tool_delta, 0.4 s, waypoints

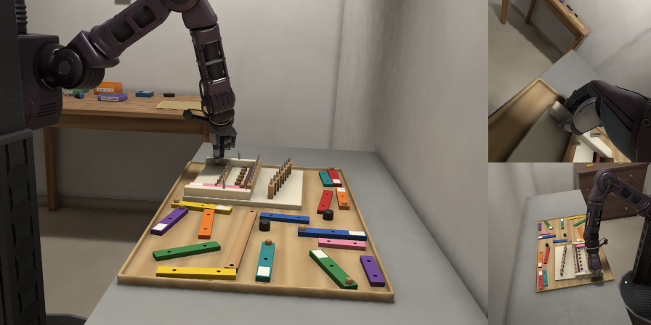R -56 365 1317, 0 100 0, 8 0 100, 13, tips 11 23 105, 20 48 105, 5 48 105, -9 36 47, -18 35 42. Base. Camera 401, 1 27 96, 100 -4 0

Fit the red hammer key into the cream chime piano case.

R498498500500500500522t500490500i500513500m500515500r500499503l501499502 B500500500
